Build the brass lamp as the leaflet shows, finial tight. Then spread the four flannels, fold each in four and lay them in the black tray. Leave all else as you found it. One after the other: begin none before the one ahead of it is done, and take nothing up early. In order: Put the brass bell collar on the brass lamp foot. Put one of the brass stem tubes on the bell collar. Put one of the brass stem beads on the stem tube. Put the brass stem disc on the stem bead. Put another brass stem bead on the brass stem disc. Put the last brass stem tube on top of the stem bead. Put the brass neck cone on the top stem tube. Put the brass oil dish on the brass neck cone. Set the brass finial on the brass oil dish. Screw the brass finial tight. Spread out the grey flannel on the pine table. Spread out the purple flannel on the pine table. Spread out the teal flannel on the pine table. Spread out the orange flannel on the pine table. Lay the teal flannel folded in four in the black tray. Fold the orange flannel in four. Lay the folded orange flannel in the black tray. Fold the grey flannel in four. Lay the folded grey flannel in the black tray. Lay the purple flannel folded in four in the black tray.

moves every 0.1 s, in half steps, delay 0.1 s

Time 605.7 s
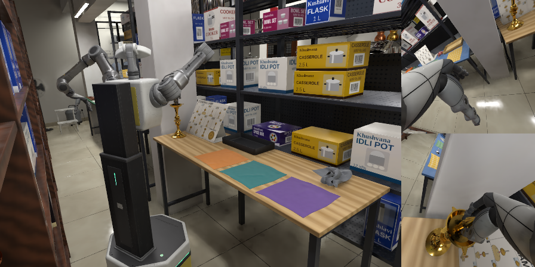C516 R446581750500600500502500600017t516532634i527565635m508565635r489547560e503491668 L272583723500600500445500416104t509510633i525388635m507387635r489387631e315482727

R497498497500542500500t502536484
R497496497500542500500t502536484
R497496497500542500500t502536484e454488518
R497498499500542500500t502536484
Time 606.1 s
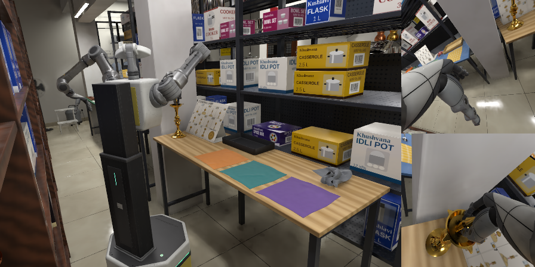C516 R446581749500600501533499594017t516532634i527565635m508565635r489547560e496489671 L272583723500600500445500416104t509510633i525388635m507387635r489387631e315482727

R499496498500542500500t502536484i496484494
R499496498498544501500t502536484
R499498498498544501500t502536484
R497498499499542498500t503536484e450496520
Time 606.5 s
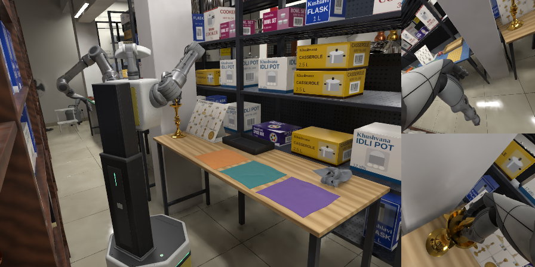C516 R446581749499600500560500580017t516532634i527565635m508565635r489547560e488488674 L272583722500600500445500416104t509510633i525388635m507387635r489387631e315482727

R499498498499542498500t503536484
R500498500500542500500t503536485
R500496500500534500500t503536484
R499496498500522500500t503536484i496485494
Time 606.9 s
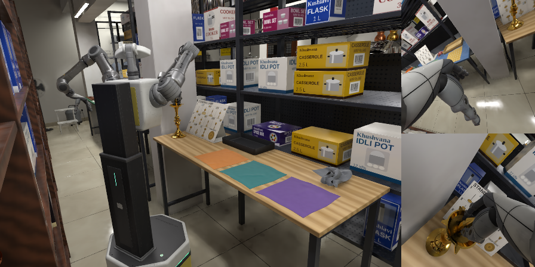C516 R446581749500600501581500559017t516532634i527564635m509566635r489547560e480488677 L272583722500600500445500416104t509510633i525388635m507387635r489387631e315482727

R501498497500512500500t503536484
Rt503536484
Rt503536484
Rt503536484
